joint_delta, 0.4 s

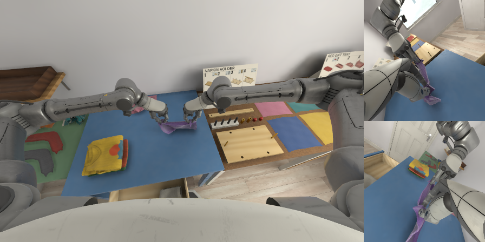R joints 69 55 -83 123 84 -39 -14, 507 -45 979, 0 4 -100, -5 100 4, 0, tips 17 42 133, 18 62 134, 7 48 68, -11 47 60. L joints 51 60 -62 127 81 -51 -16, 502 107 981, 1 -3 -100, -5 100 -4, 0, tips 17 -43 133, 17 -63 135, 7 -48 68, -11 -47 60. Torso joints 812. Base. Head 0 54. Camera 129 1 1501, 58 0 -81, 0 -100 0

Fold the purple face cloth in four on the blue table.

R527540506575479490579500t501513495i502487495m500500500r500500500 L521528523559527482534500t501488495i502515495m500500500r500500500 T498 B500500500
